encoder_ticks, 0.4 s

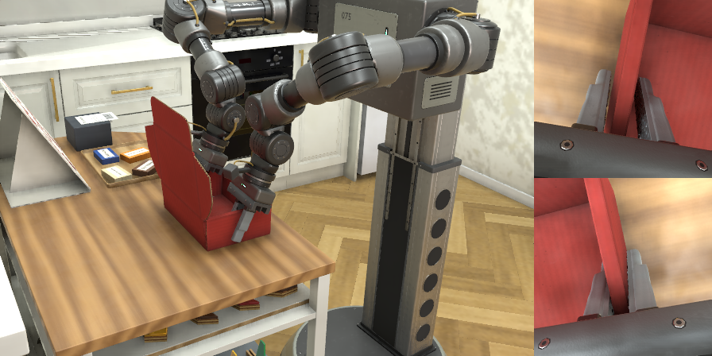R joints 93 13 -122 110 -63 -35 8, 529 -135 27, 46 -3 -89, -6 -100 0, 10. L joints 93 9 -123 104 -57 -30 -2, 544 91 24, 43 -3 -90, -7 -100 0, 24. Torso joints 783. Base. Camera 1123 1067 657, -51 -76 -41, -83 56 1
3103,2201,658,3296,1329,1655,2143,10,3110,2152,649,3227,1402,1712,2029,24,783,0,0,2048

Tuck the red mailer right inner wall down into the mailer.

3075,2197,644,3266,1351,1629,2122,8,3087,2150,633,3217,1421,1665,2019,24,780,0,0,2048
